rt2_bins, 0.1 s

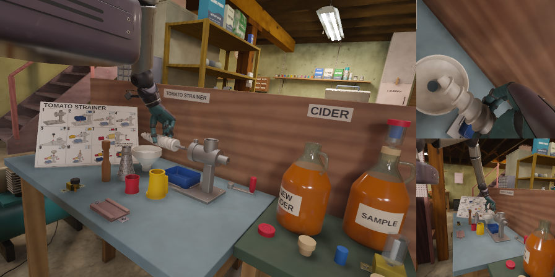R 554 263 908, -24 -28 -93, 97 -1 -24, 36, tips 16 20 124, 25 70 126, 6 72 125, -10 42 56, -22 42 51. Camera -37 -335 1110, 82 53 -21, 56 -82 9

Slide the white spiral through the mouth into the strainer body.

0 128 116 128 128 128 128 199 128 128 128 128 128 128 128 128 128 128 128 128 128 128 128
